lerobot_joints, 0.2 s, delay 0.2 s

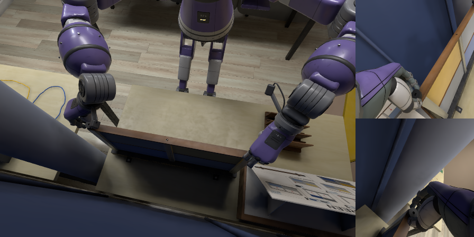R joints 123 32 -107 69 70 -101 116, 609 -294 1069, 0 0 -100, 13 -99 0, 17, tips 15 31 124, 23 64 125, 6 62 125, -10 42 56. L joints 121 51 -101 84 94 -51 5, 610 228 1068, 0 0 -100, -88 47 1, 17, tips 16 -31 124, 24 -64 125, 6 -62 125, -10 -42 56. Torso joints 471. Base. Camera 799 63 1657, -40 -12 -91, -20 98 -4
{"right_j1.pos": 122.6, "right_j2.pos": 31.7, "right_j3.pos": -106.5, "right_j4.pos": 68.6, "right_j5.pos": 69.8, "right_j6.pos": -100.9, "right_j7.pos": 115.7, "right_grip.pos": 18, "right_thumb_x.pos": 15.2, "right_thumb_y.pos": 31.3, "right_thumb_z.pos": 123.7, "right_index_x.pos": 23.4, "right_index_y.pos": 63.9, "right_index_z.pos": 124.9, "right_middle_x.pos": 6.3, "right_middle_y.pos": 62.4, "right_middle_z.pos": 124.8, "right_ring_x.pos": -10.1, "right_ring_y.pos": 42.3, "right_ring_z.pos": 56.0, "left_j1.pos": 121.3, "left_j2.pos": 51.3, "left_j3.pos": -101.0, "left_j4.pos": 84.1, "left_j5.pos": 93.7, "left_j6.pos": -51.0, "left_j7.pos": 4.9, "left_grip.pos": 18, "left_thumb_x.pos": 15.9, "left_thumb_y.pos": -30.8, "left_thumb_z.pos": 124.1, "left_index_x.pos": 23.7, "left_index_y.pos": -64.1, "left_index_z.pos": 125.2, "left_middle_x.pos": 6.0, "left_middle_y.pos": -62.1, "left_middle_z.pos": 125.0, "left_ring_x.pos": -9.7, "left_ring_y.pos": -41.6, "left_ring_z.pos": 56.5, "t1.pos": 470.8, "forward.pos": 0.0, "left.pos": 0.0, "turn_left.pos": 0.0}

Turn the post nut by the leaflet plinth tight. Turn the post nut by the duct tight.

{"right_j1.pos": 119.9, "right_j2.pos": 24.9, "right_j3.pos": -104.4, "right_j4.pos": 54.4, "right_j5.pos": 72.8, "right_j6.pos": -108.4, "right_j7.pos": 124.2, "right_grip.pos": 2, "right_thumb_x.pos": 17.0, "right_thumb_y.pos": 43.9, "right_thumb_z.pos": 119.9, "right_index_x.pos": 22.8, "right_index_y.pos": 56.7, "right_index_z.pos": 123.1, "right_middle_x.pos": 5.4, "right_middle_y.pos": 55.4, "right_middle_z.pos": 121.8, "right_ring_x.pos": -10.1, "right_ring_y.pos": 42.8, "right_ring_z.pos": 55.5, "left_j1.pos": 117.3, "left_j2.pos": 49.9, "left_j3.pos": -95.6, "left_j4.pos": 76.7, "left_j5.pos": 105.6, "left_j6.pos": -55.0, "left_j7.pos": -19.4, "left_grip.pos": 3, "left_thumb_x.pos": 14.9, "left_thumb_y.pos": -38.8, "left_thumb_z.pos": 122.1, "left_index_x.pos": 22.7, "left_index_y.pos": -59.1, "left_index_z.pos": 123.3, "left_middle_x.pos": 6.0, "left_middle_y.pos": -58.1, "left_middle_z.pos": 123.1, "left_ring_x.pos": -10.7, "left_ring_y.pos": -43.6, "left_ring_z.pos": 55.5, "t1.pos": 470.9, "forward.pos": 0.0, "left.pos": -0.1, "turn_left.pos": 0.0}
